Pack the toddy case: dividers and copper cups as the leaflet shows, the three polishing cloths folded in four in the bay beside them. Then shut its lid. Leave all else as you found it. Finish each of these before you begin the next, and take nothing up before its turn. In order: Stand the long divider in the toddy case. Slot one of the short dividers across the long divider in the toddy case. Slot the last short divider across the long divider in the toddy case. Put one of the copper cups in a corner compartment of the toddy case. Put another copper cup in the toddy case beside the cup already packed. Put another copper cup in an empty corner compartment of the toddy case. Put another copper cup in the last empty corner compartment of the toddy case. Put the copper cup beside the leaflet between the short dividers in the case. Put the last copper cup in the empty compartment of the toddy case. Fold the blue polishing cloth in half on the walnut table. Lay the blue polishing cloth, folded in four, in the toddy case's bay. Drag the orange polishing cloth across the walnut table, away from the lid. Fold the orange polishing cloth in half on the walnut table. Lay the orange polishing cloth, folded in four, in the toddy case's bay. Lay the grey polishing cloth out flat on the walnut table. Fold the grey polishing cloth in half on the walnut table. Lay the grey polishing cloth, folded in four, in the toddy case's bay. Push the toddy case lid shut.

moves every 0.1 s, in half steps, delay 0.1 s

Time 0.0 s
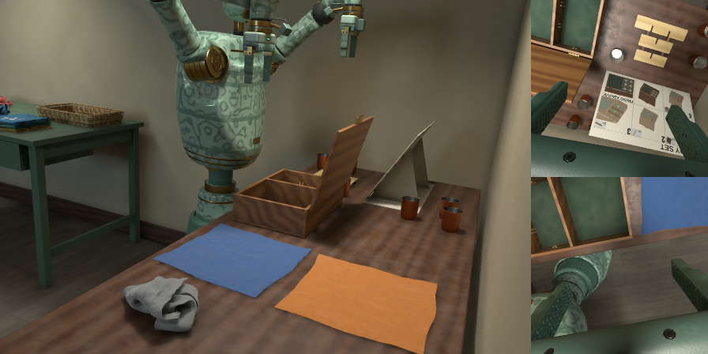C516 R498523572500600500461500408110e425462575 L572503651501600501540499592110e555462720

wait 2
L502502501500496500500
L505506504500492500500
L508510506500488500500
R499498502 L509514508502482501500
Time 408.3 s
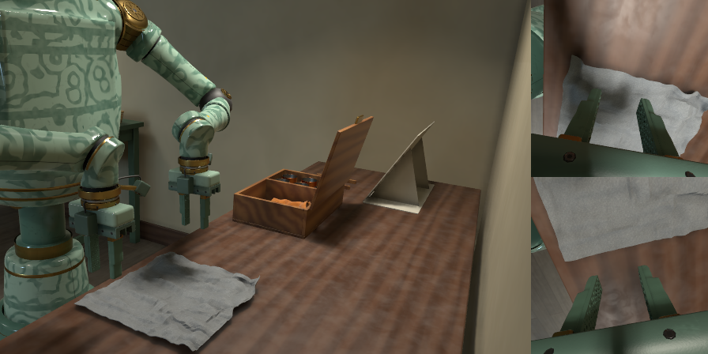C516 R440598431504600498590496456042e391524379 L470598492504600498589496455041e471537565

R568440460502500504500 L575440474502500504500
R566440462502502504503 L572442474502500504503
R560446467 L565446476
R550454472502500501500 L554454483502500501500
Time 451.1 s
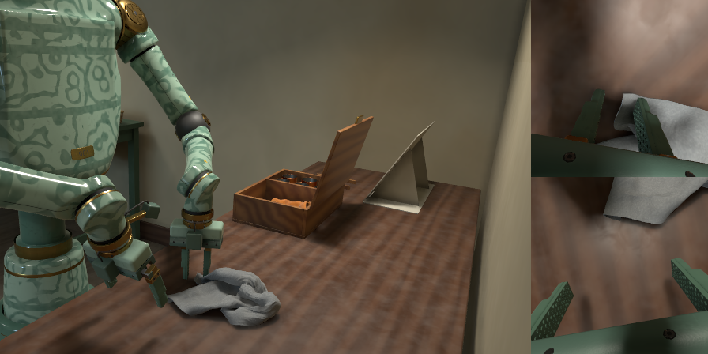C516 R450612435518591537590500456110e383531380 L470626479500600500600500498028e457553548

hold
hold
L499504502500500500494
hold
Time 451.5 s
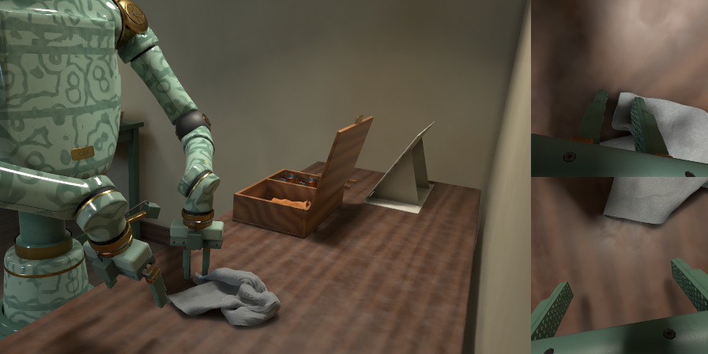C516 R450612435518591537590500456110e383531380 L470626479500600500600500498022e457553547

L497502500499500502494
hold
L499504502500500500492
L499504502500500500492
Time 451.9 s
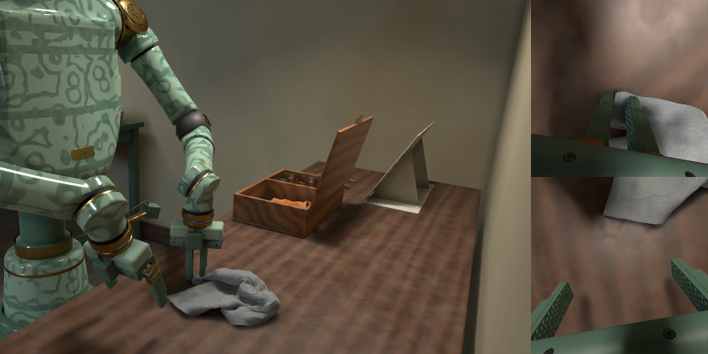C516 R450612435518591537590500456110e383531380 L470626479500600500600500498006e457553548

L499504502500500500495
hold
L499504502
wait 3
L499494504
L499488507
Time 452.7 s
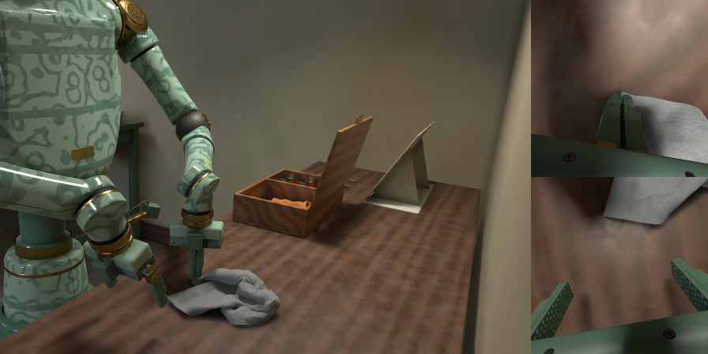C516 R450612435518591537590500456110e383531380 L470626479500600500600500498002e457553548

L501478511
L501468514500502500500
L503468518502506501500
L502474523502510501500
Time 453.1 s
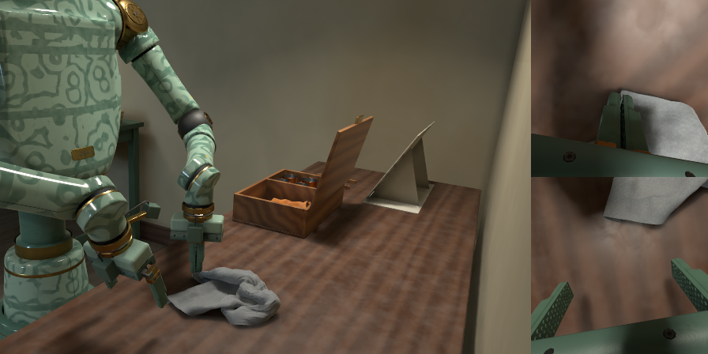C516 R450612435518591537590500456110e383531380 L470621481500600500600500497002e458552552

L504482527500514500500
L504488529500516500500
L504490532500518500500
L504490529500518500500
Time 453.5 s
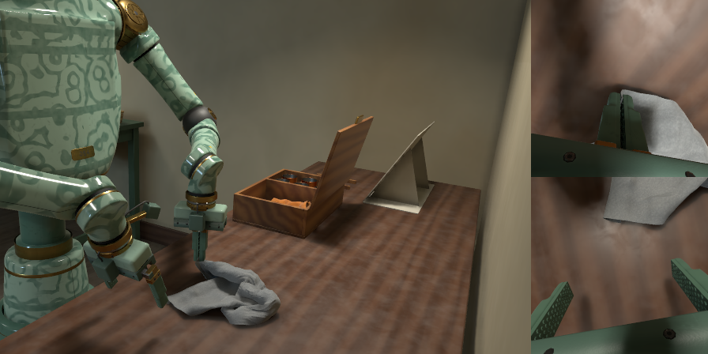C516 R450612435518591537590500456110e383531380 L471618487500600500599500487002e460550558

L504492529500518500500
L504492529502518501500
L503490531502520501500
L505490531500520500500
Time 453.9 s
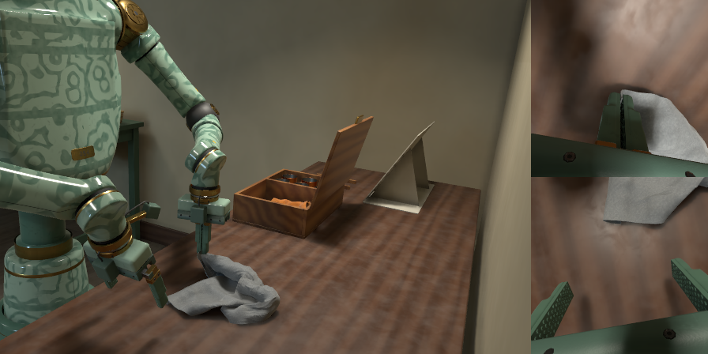C516 R450612435518591537590500456110e383531380 L472616493499600500597501474002e461548564

L505490531500518500500
L504490529500516500500
L502492525500516500500
L502494523500514500500
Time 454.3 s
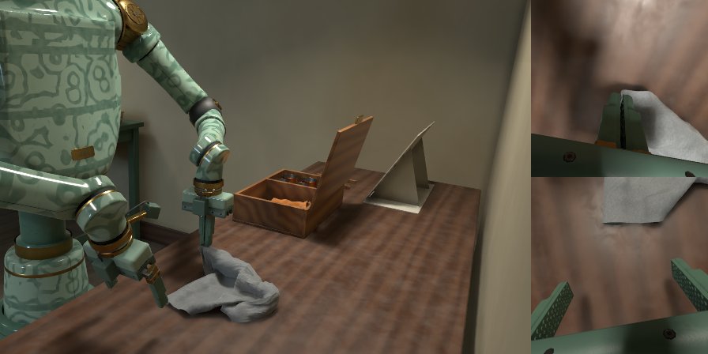C516 R450612435518591537590500456110e383531380 L473614499499600500592501462002e462545570

L503494515500510500500
L502496513501506498500
L500498506501504498500
L500500503500502500500
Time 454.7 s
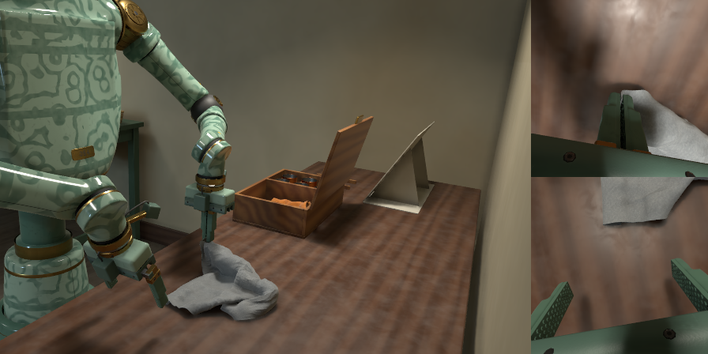C516 R450612435518591537590500456110e383531380 L473613502500600501590500456002e462544572

hold
hold
R500500506497502500495
R504502511493502502484
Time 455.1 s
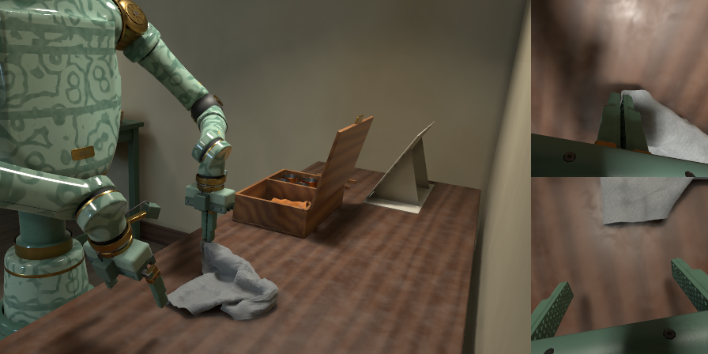C516 R450612435518591537590500456110e383531380 L473613502500600500589501455002e462544572

R506504518490504505500
R509504523488506508487
R511506528484508510500
R511506530481508510486
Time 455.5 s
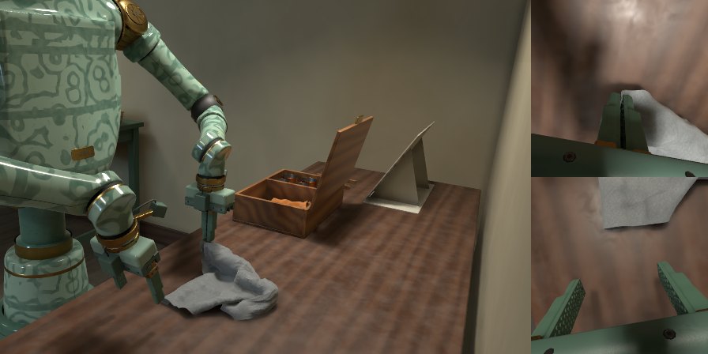C516 R451613439515594529588501453081e390532384 L473613502500600500589501455002e462544572

R512506532481508510500
R512506529481508510487
R511506530481508510500
R511504530481506510487
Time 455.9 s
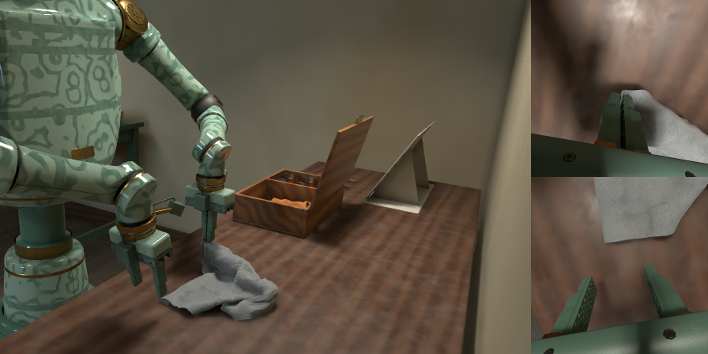C516 R454614446509598516585501447054e400533392 L473613502500600500589501455002e462544572

R511504530482506511500
R512506529484508510493
R511516528486506507500
R509528523490504505500
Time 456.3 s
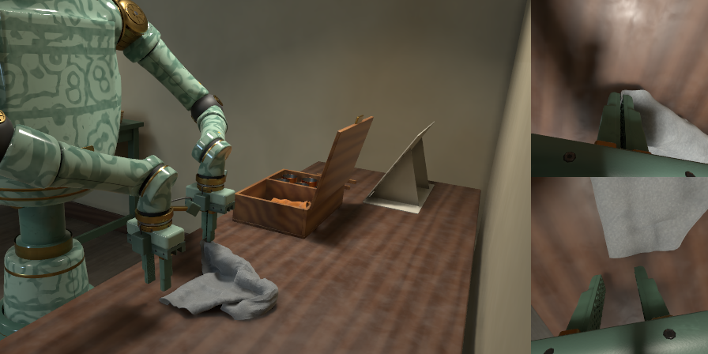C516 R457616452502600504582500443034e409534402 L473613502500600500589501455002e462544572

R505536515495502503500
R504538511
R502530507
R500520503
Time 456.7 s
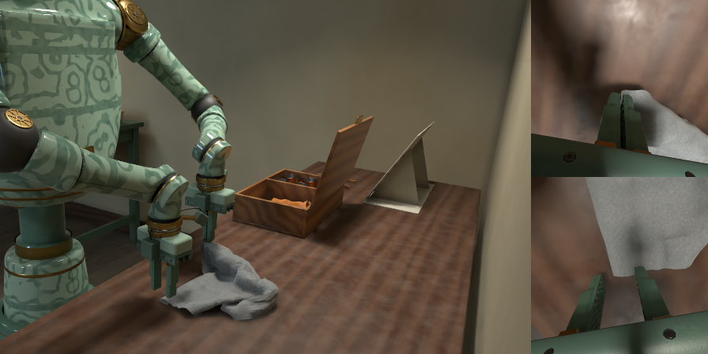C516 R458623455500600500581500442034e410537409 L473613502500600500589501455002e462544572

R500510503
hold
R500500500
hold
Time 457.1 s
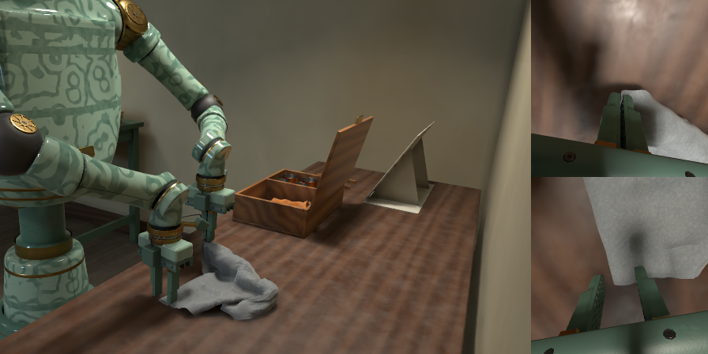C516 R458625456500600500582500442034e410538410 L473613502500600500589501455002e462544572

hold
R500500500
R500504500
R500506500
hold
R500504500
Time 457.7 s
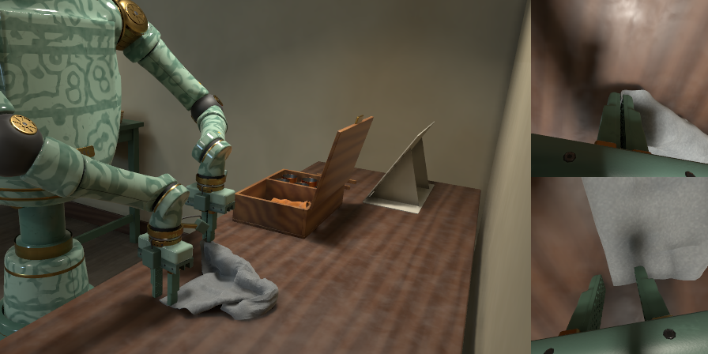C516 R458626456500600500582500442034e410539410 L473613502500600500589501455002e462544572

R498506499
hold
R497504500
hold
R498504499500500500494
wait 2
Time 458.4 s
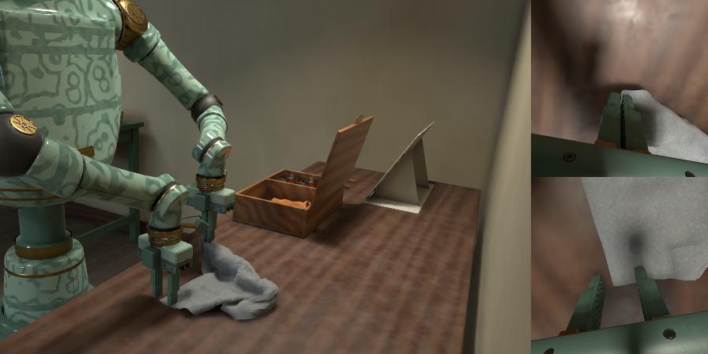C516 R458626455501600500582499442028e410539410 L473613502500600500589501455002e462544572

hold
R497504500500500503494
hold
R497506500500502500497
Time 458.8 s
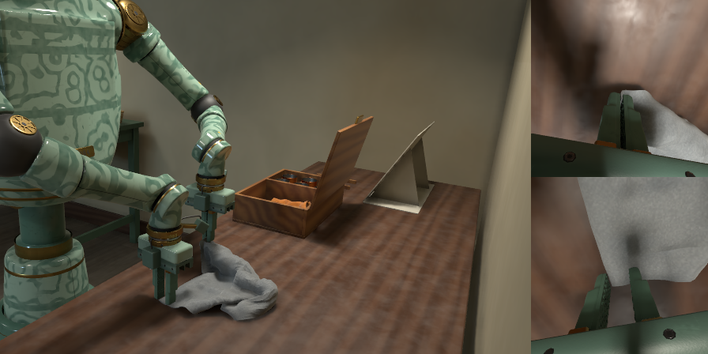C516 R458626455500600500582499442022e410539411 L473613502500600500589501455002e462544572

hold
R496504502502500501495
hold
R497504500499500502492
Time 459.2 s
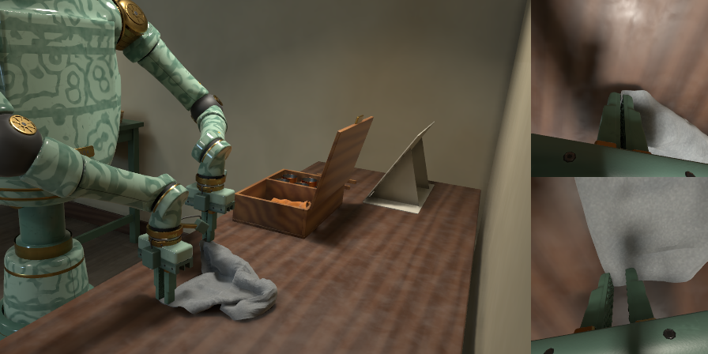C516 R458626456501600500581499442015e410539410 L473613502500600500589501455002e462544572

R497506500499500502492
R497506500500500500495
R497504500
hold
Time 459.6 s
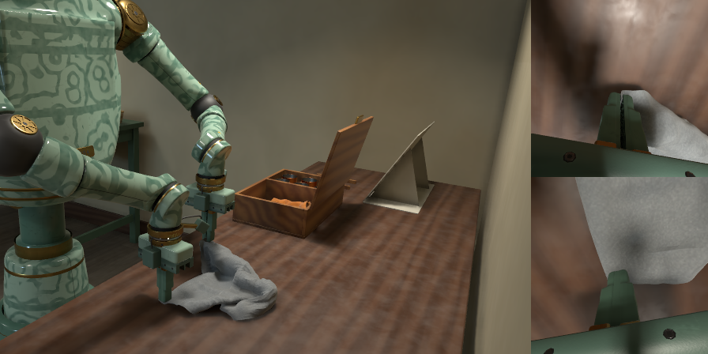C516 R458626456501600500581499442000e410539410 L473613502500600500589500455002e462544572

hold
hold
hold
R497488500
R497478500500500503540
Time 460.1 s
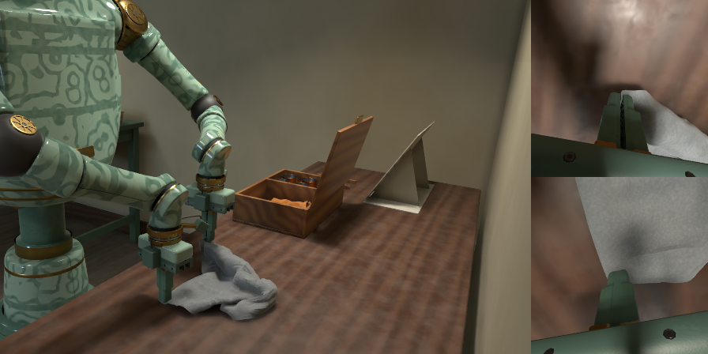C516 R458625456501600500581499442000e410538410 L473613502500600500589501455002e462544572

R503470503502500501540
R505470507500500500532
R503478505
hold
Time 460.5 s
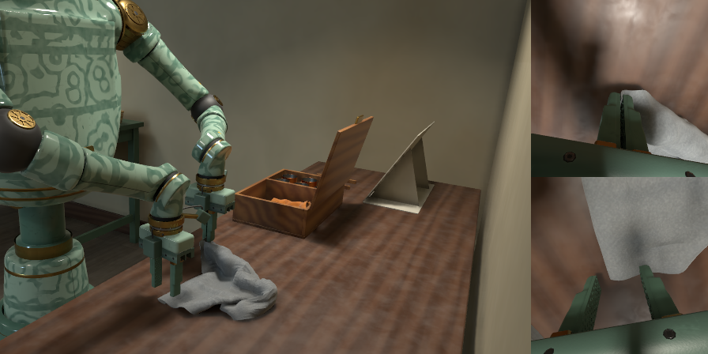C516 R459620456500600500581500442044e411536408 L473613502500600500589501455002e462544572

hold
hold
R511508496500500500497
R521518494500500500496
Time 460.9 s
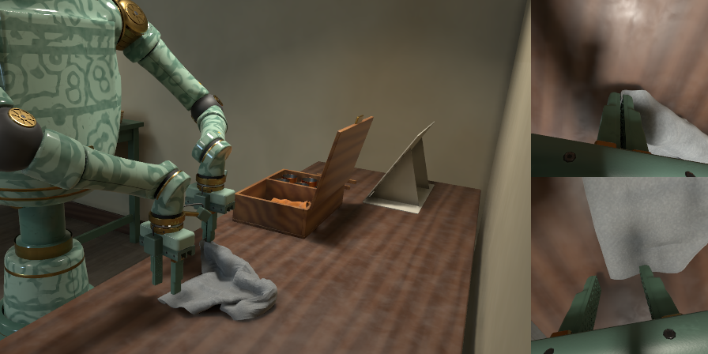C516 R460620456500600500581500442043e411536409 L473613502500600500589501455002e462544572

R520526496
R514526496
R506516500
R501506498
